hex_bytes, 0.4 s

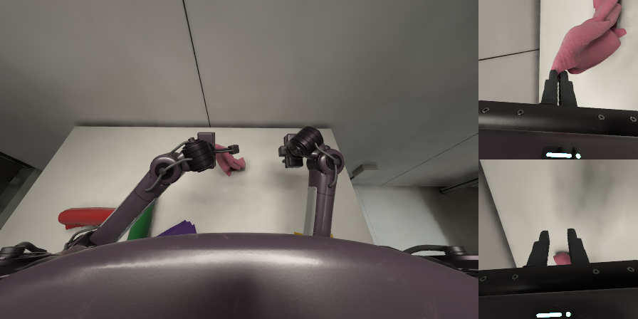R 182 550 354, 0 93 37, 1 37 -93, 26. L -101 497 362, 0 74 67, 0 67 -74, 2. Base. Head 0 58. Camera 1600, 0 85 53, 100 0 0

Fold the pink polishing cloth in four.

7F776A693800800800C498076F76DD800800800F86800800800800800
